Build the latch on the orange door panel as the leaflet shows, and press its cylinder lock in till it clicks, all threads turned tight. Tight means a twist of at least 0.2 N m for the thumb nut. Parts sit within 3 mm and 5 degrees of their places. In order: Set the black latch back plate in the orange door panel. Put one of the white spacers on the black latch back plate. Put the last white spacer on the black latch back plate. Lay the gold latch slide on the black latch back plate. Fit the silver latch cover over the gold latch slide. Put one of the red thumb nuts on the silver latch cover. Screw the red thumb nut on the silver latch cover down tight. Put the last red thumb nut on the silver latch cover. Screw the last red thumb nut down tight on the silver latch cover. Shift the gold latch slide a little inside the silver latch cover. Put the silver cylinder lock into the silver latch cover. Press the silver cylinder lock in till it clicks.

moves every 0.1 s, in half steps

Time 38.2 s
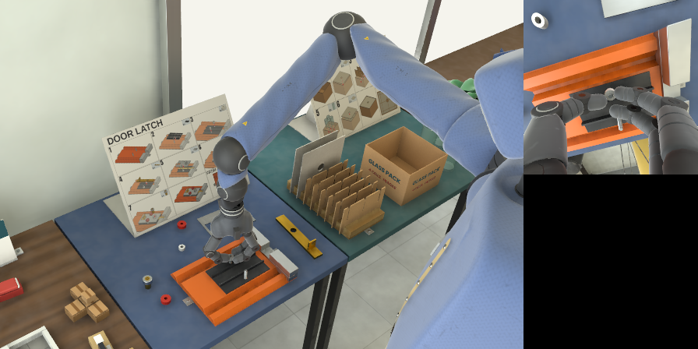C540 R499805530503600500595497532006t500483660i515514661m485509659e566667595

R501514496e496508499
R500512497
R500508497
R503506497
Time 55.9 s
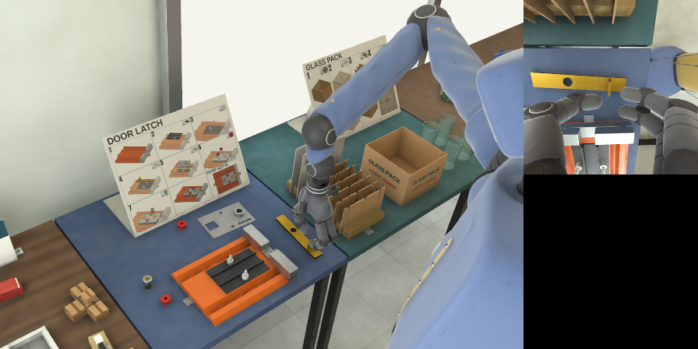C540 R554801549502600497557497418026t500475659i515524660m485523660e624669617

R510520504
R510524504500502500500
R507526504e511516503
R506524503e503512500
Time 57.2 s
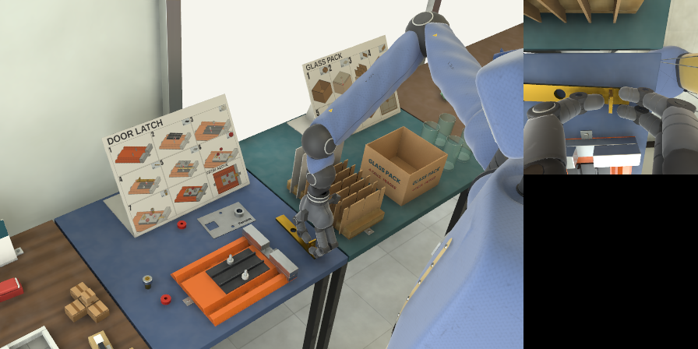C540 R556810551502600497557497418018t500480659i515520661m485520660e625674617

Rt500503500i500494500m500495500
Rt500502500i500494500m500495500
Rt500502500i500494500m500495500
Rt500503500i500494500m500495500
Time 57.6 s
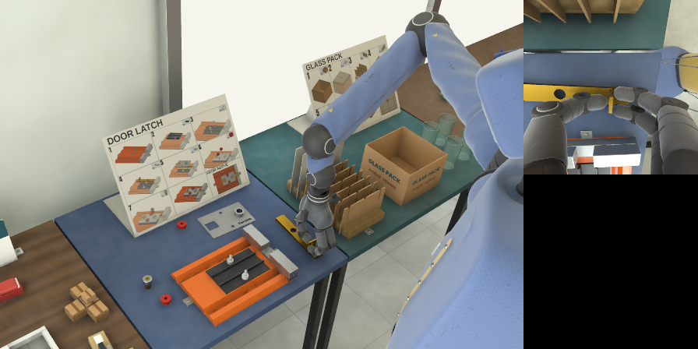C540 R556810551502600497557497418008t500483659i515513661m485514660e625674617

Rt500504500i500494500m500495500
Rt500504500i500499500m500495500
Rt500504500m500495500
Rt500506496i500493496m500495497
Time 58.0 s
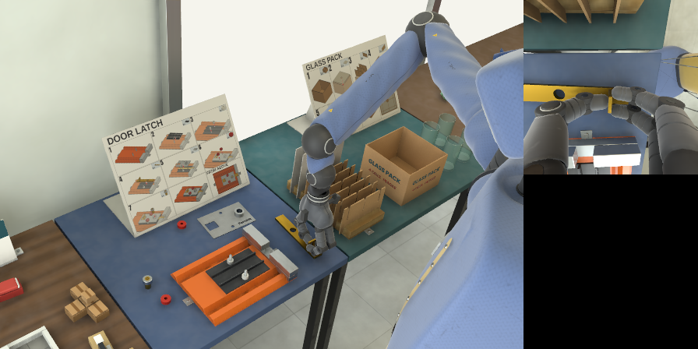C540 R556810551502600497557497418001t500487659i515511661m485510661e625674617

Rt500513491i500486492m500490493
Rt500514489i500485491m500488491
Rt500512492i500488493m500490494
Rt500513492i500487493m500489494
R503488497
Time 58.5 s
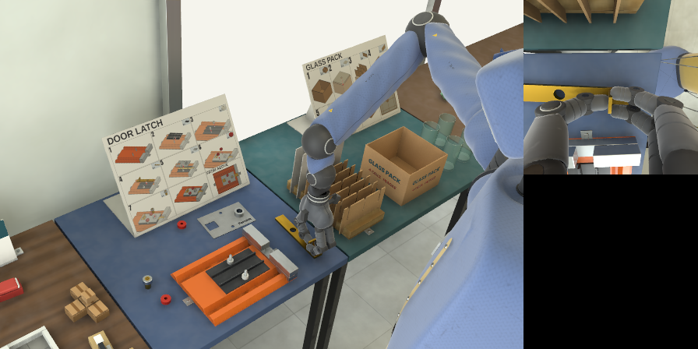C540 R556810551502600497557497418000t500488658i515509660m485509660e625674617

R503474497
R493458493500504500500
R481448487501510501500
R469444481504518504500
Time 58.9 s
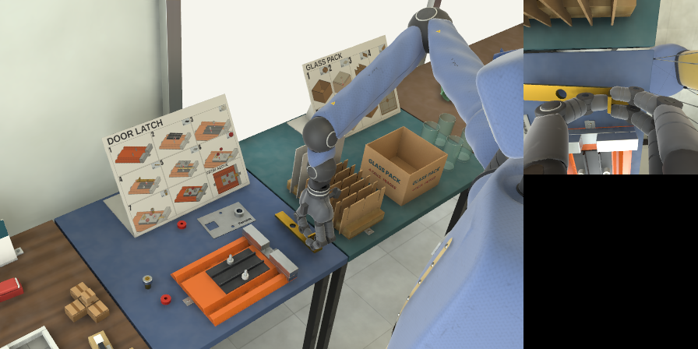C540 R555803550501600497554497416000t500488658i515508660m485509660e625670617

R457448475506528508500t500515490i500486492m500487493e469468492
R453456471510534513500t500517488i500484491m500486491e460476492
R447460468510540518500t500519487i500483490m500484490e459484490
R446466464510546524500e452488489
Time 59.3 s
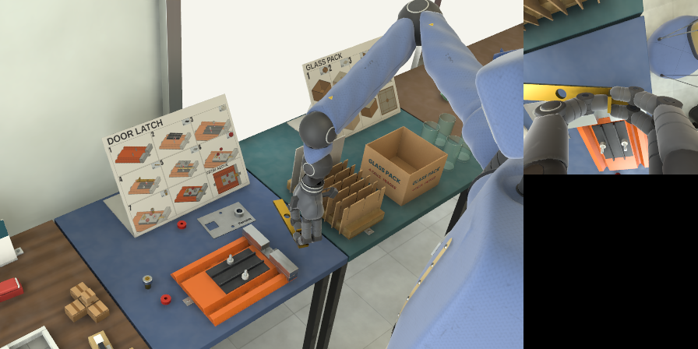C540 R544793545492600504530506405000t500488658i515508660m485509660e615664615

R442470462509548528500e448492488
R439476460503550528500e446498486
R435478461496554527500e448502485
R433482462490554521500e445502482
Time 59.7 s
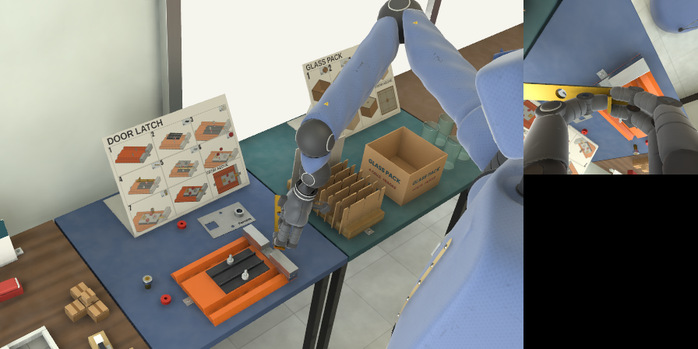C540 R530788537476596512490510401000t500488658i515508660m485509660e601662611

R432490461483556511500e442502479
R429494461479554499500e440502478
R429498461476550490500e446504478
R433502465477546483500
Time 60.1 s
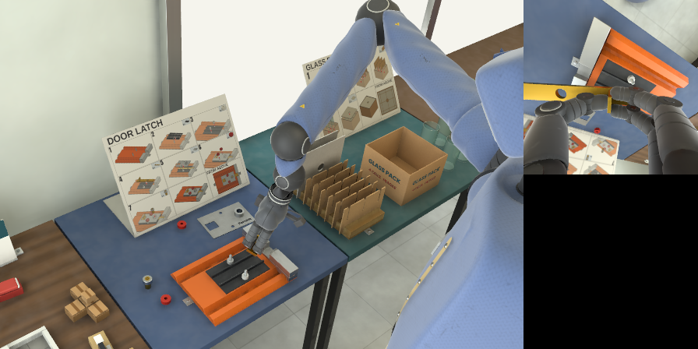C540 R514787529480598507451496413000t500488658i515508660m485509660e586662605

R439506468480540480500
R443510469484534482500
R450516474490530485500
R454518475496524490500
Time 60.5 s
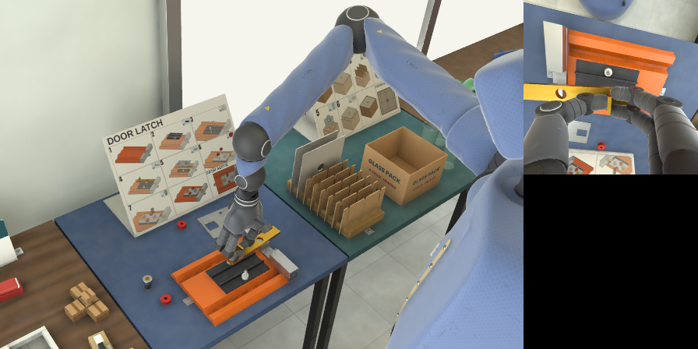C540 R502790523495600498428495431000t500488658i515508660m485509660e573665599

R463524478497518494500e459522476
R474528483499512499500e472522483
R487532490e486526494
R494526494
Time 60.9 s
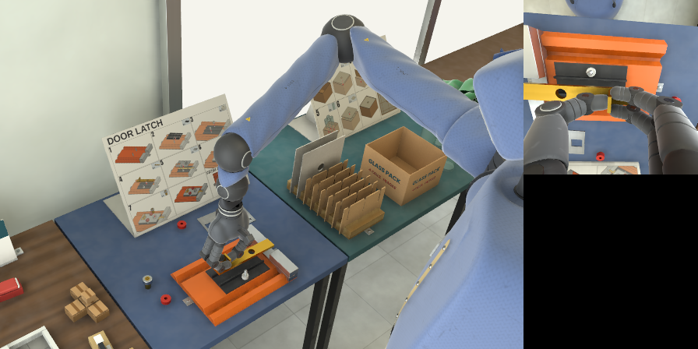C540 R496797519497600497421496438000t500488658i515508660m485509660e565670595

R499514496
hold
R503498497
hold
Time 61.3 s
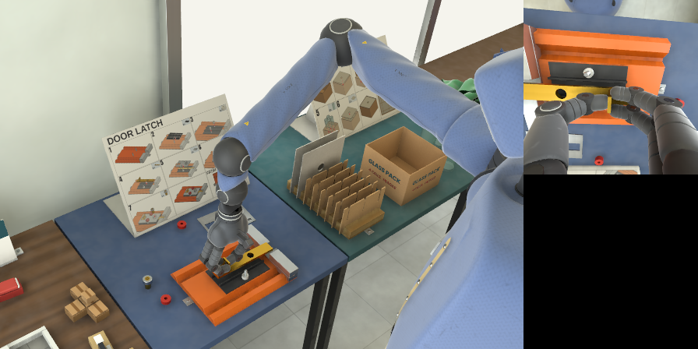C540 R495799519497600497422496438000t500488658i515508660m485509660e565672594

hold
R500496497
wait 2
R500498497503500497500
R500500497
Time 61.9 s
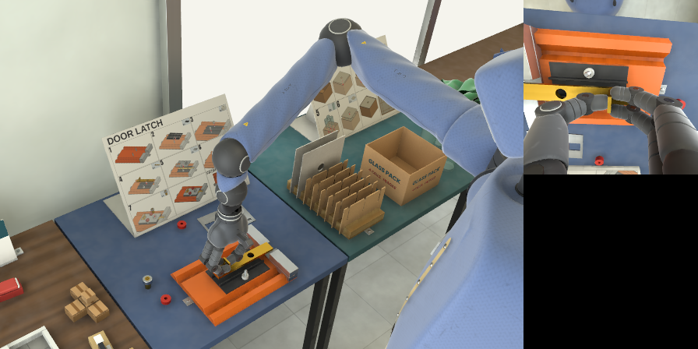C540 R495799519498600498422497438000t500488658i515508660m485509660e564672594

R500504494503500494500
R501508496503502494500
R500508497503502497500
R501506499503500497500
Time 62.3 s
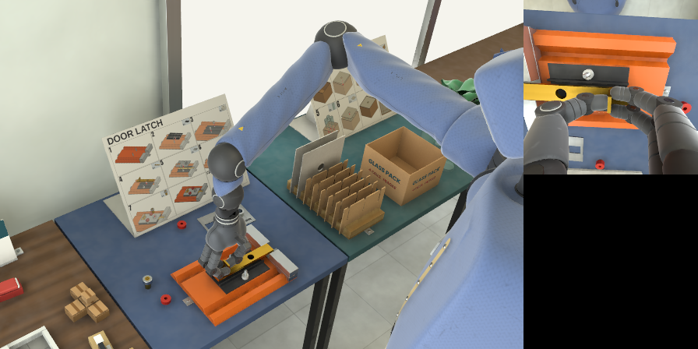C540 R495801519501600499421500439000t500488658i515508660m485509660e561672592

R501502499
R500500497
hold
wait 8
R501498499
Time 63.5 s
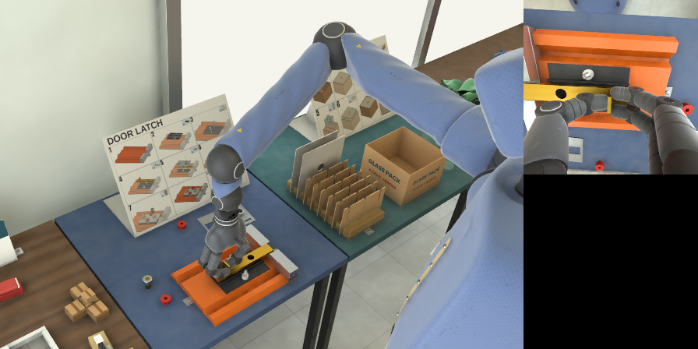C540 R495802519501600500421501438000t500488658i515508660m485509660e560673591

R501498499501502499500
R500502497
R500504497500500500500
R500506497
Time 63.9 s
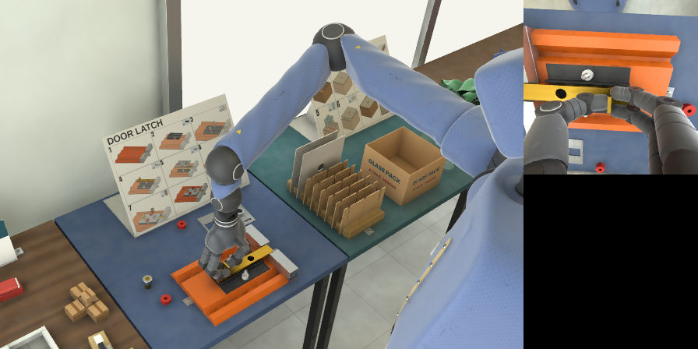C540 R495803519502600500421501439000t500488658i515508660m485509660e560674591

R501506499
R501508499
R500508497
R500506497
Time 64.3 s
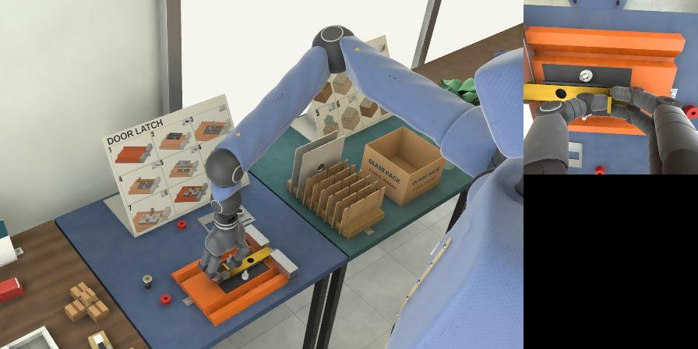C540 R495805519502600500421501439000t500488658i515508660m485509660e560675591

hold
R500496497
hold
R501498496
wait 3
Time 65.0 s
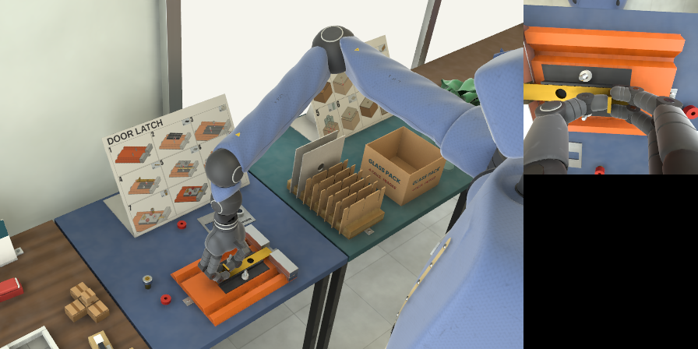C540 R495805519502600500421501439000t500488658i515508660m485509660e560676591

Rt500512493i500489494m500490495
Rt500502499i500498499m500498499
Rt500499500i500501500m500501500
Rt500497500i500503500m500503500
Rt500496500i500504500m500504500
Rt500494500i500508500m500507500
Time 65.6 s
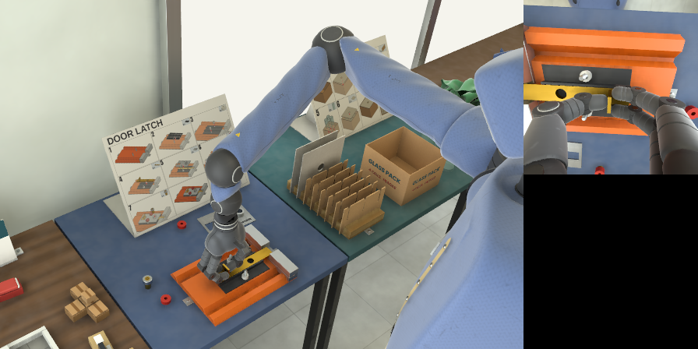C540 R495805519502600500421501439006t500484659i515512660m485512660e560676591

Rt500493500i500509500m500508500
Rt500496500
hold
hold
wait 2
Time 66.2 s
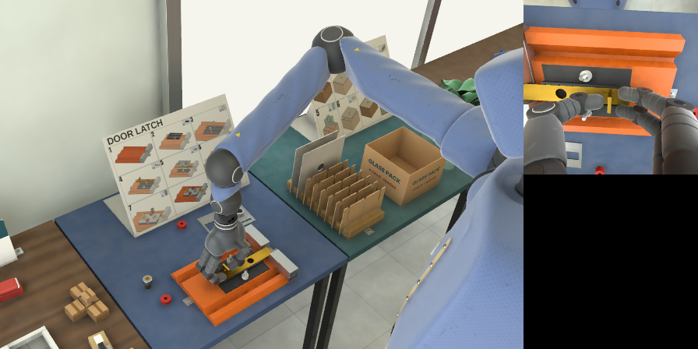C540 R495805519502600500421501439018t500479659i515520660m485519660e560676591

R501478499t500495500i500506500m500506500
R501458501500498500500t500488502i500512500m500512500
R502448513501490504500t500489501
R502448524503480508500t500493500
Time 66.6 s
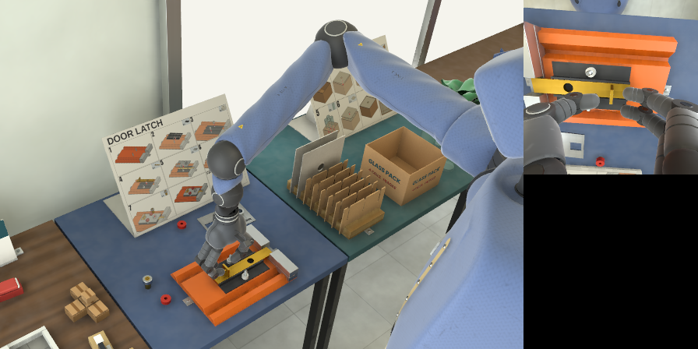C540 R495798521500600500423500436037t500469660i515529661m485528660e563671593

R505454535506472514500m500503500
R505462544509468520500t500499499e561466535
R509472554513464524500
R509478559520458525500
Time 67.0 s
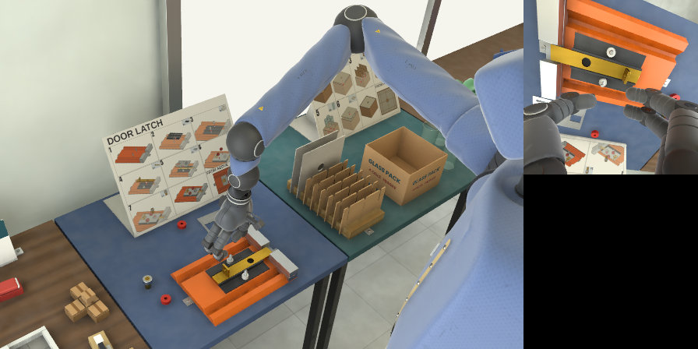C540 R496790531485599505441495419042t500467659i515532661m485531660e575664600

R511484564524452521500
R511488569526448514500
R511492572524446504500e567490529
R509496573521446496500e557488522
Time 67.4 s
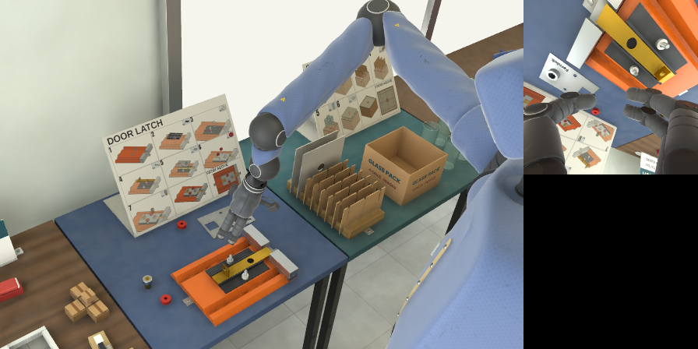C540 R498788547471595514476507403042t500467659i515532661m485531660e589661606

R509500573518446487500e545492517
R509506573514446480500e540490514
R508508572505448474500
R508510569497452469500
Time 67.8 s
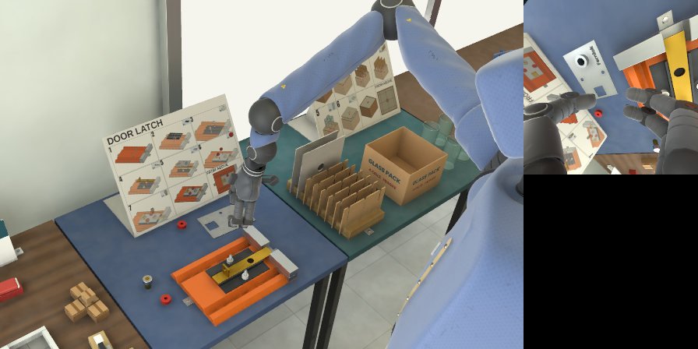C540 R500790564479597512519516403042t500467659i515532661m485531660e597659609

R506510562491458469500
R505514555490464473500
R505518549490470479500e479504493
R505520547491474483500e479504493
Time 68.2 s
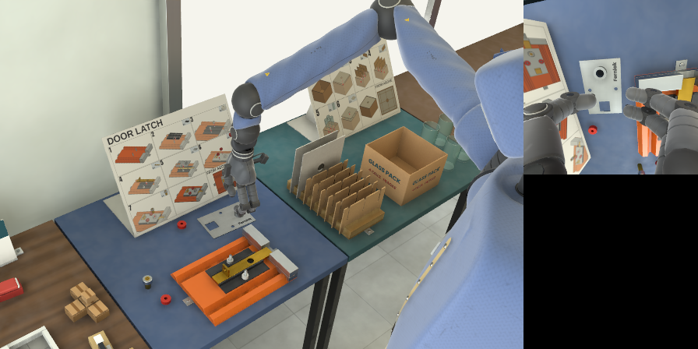C540 R502794577497600500547502412042t500467659i515532661m485531660e595658608

R506522540496480490500
R506528531497484494500
R504532518
R501532507
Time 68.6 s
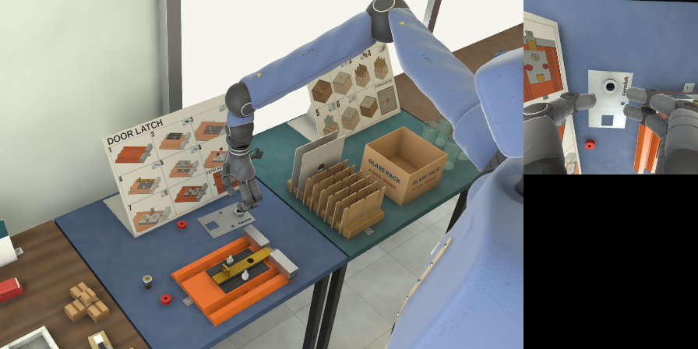C540 R503800584502600497558496418042t500467659i515532661m485531660e593661608

R501522501
hold
R501498496
hold
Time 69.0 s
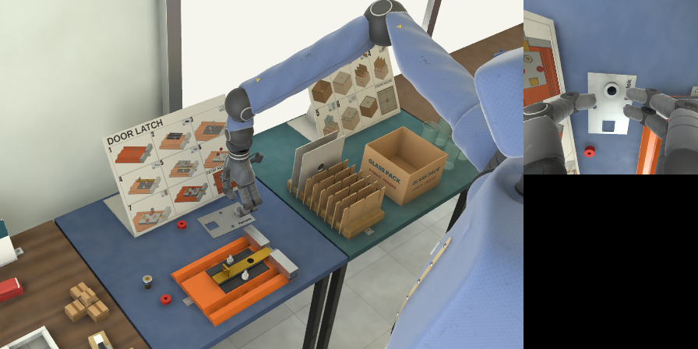C540 R503804585502600497558497418042t500467659i515532661m485531660e593663608

hold
hold
R500500497
R501504499
R501506499
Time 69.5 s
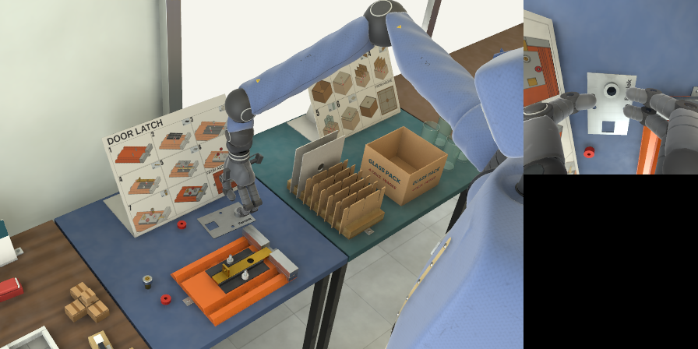C540 R503804585502600497557497418042t500467659i515532661m485531660e593664608

R503508497
R503508497
R504508499
R504508499
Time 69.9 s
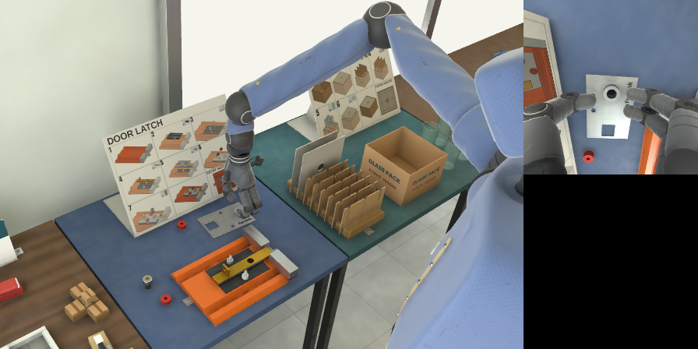C540 R503807585502600497557497418042t500467659i515532661m485531660e593665608

R503508497
R500508497500502500500
R501508499
R503508497
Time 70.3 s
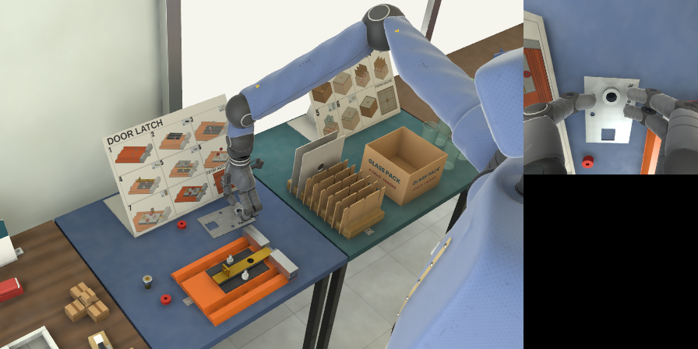C540 R503809585502600497557496418042t500467659i515532661m485531660e592667608

R503508497
R501508499e497506500
R501508499e491506497
R500506497
